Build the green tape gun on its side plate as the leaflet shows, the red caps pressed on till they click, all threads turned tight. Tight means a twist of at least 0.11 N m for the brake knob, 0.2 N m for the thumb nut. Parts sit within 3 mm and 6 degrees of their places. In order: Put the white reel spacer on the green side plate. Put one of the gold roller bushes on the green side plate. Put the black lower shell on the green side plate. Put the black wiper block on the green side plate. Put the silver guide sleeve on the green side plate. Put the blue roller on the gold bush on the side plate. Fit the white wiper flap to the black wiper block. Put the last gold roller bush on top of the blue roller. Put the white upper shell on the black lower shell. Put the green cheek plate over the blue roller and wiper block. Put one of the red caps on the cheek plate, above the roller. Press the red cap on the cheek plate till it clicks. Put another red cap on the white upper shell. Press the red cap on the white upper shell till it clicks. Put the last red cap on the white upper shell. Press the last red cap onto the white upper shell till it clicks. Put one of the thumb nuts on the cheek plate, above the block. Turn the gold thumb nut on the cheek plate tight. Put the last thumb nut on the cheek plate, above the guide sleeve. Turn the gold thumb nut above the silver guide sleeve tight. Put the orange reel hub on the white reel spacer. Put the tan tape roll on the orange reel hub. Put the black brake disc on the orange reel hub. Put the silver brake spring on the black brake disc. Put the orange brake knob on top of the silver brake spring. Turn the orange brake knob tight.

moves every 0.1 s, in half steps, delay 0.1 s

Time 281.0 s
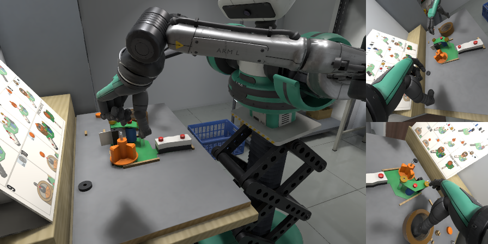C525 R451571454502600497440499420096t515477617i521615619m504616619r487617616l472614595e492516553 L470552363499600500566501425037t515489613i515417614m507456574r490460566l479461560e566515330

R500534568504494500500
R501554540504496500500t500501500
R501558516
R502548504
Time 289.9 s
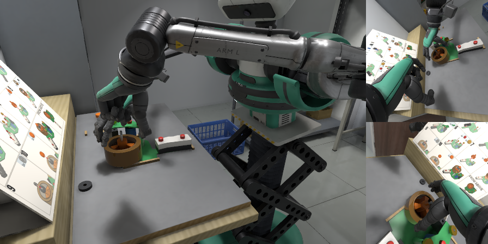C525 R454579405501600492429495429096t515482621i519611622m504593622r487600620l472605601e473512510 L470552363499600500566501425037t515489613i515417614m507456574r490460566l479461560e566515331

Rm503464457r503453450l507439461
Rt500502501m503485471r502481459l504465455
Rm501495485
Rm500499495r500499494
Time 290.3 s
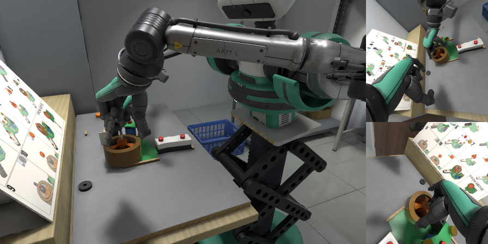C525 R454579405501600492429495429070t515487623i515601625m506544576r490540569l479538563e473512510 L470552363499600500566501425037t515489613i515417614m507456574r490460566l479461560e566515331

Rm500500499r500500498l500501497
R498492504t500510501i500496500 L494500501500488500500
R495474508t500512501i500491500e507482511 L479500506502466496500
R495460516t500512501i500491500r500500499 L469498511506446495500
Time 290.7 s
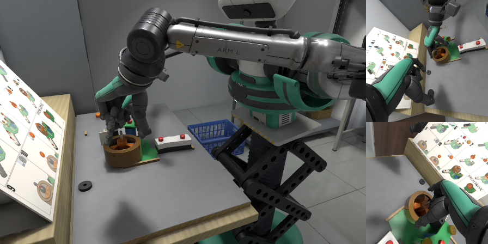C525 R454577405501600492429495429063t515493624i515597626m506544574r490540567l478539560e473511510 L469552363499600500571501430037t515489613i515417614m507456574r490460566l479461560e566515331

R494458526t500509499 L465500515508436495500
R489466539502500500500t500510493i500493491 L465500515510432497500
R484474551t500513485i500490485 L463500515510432497500
R479482558504502500500t501511484i501489483 L463500515510432499500
